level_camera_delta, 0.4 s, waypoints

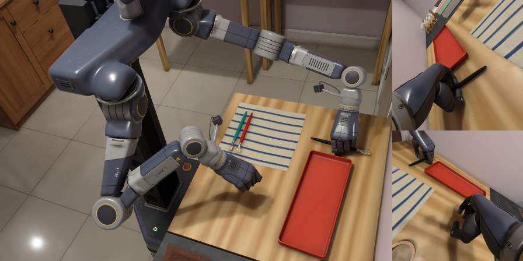R -9 962 656, 7 98 16, 91 0 -40, 11, tips 17 29 107, 18 65 108, 7 43 74, -10 40 66, -21 39 60. L 307 1031 797, 9 99 -5, 46 1 89, 3, tips 18 -33 107, 18 -58 108, 6 -43 74, -10 -41 66, -21 -39 59. Base. Camera 1027, -12 73 67, 99 16 0

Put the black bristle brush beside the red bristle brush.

R500500500500500500501t500500500i500500500m500500500r500500500l500500500 L501499502500500500497t500497498i500504499m500500496r500500496l501500497 B500500500
